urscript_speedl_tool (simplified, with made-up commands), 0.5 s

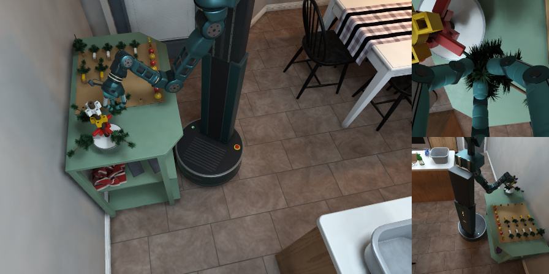R -407 1011 801, -21 97 -8, 53 18 83, 18, tips 0 -18 152, 15 9 152, -15 8 152. Base. Camera 2048, 2 85 53, 100 -2 0

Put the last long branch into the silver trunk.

speedl(in_tool([-0.006, 0.011, 0.042, 0.04, -0.01, 0.01]), a=5)
rq_move(249)
set_thumb([0.000, 0.000, 0.000])
set_index([0.000, 0.000, 0.000])
set_middle([0.000, 0.000, 0.000])
set_base([0.000, 0.000, 0.000])
